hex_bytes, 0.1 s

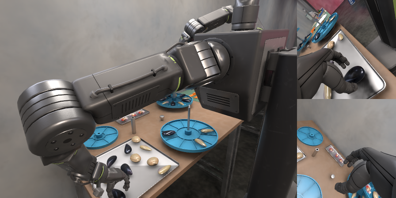R 128 153 875, 0 100 0, -78 0 62, 49, tips 13 9 104, 20 70 105, 5 70 105, -8 34 55, -18 33 50. L -134 529 446, 0 100 1, -75 0 -66, 46, tips 12 -10 105, 20 -68 105, 6 -68 106, -8 -34 56, -18 -32 50. Base. Camera 566, -2 35 94, 100 5 0

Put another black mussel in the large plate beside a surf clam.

8008008008008008006378008008008008008008008008008008008008008008007FC80081980080080085B7FF7D8800800820800800820800800800800800800800800800800
